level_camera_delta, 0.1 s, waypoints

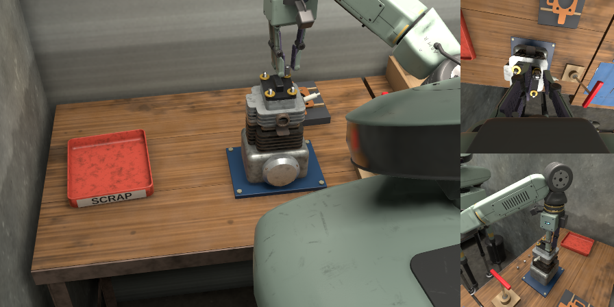R 97 597 936, 0 100 0, 97 0 26, 21. Base. Camera 846, -1 66 75, 100 2 0

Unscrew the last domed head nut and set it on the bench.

R500500499500564500500 B500500500
